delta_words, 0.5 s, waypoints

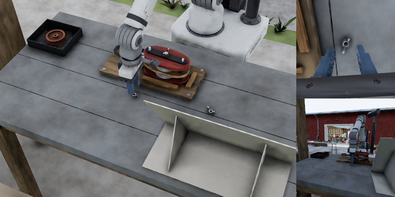R -89 1062 1040, 0 100 0, -38 0 -92, 37. Base. Camera 1932, -3 73 68, 100 4 0

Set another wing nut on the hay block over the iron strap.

R down 35 near 1 tipaway 0 B500500500
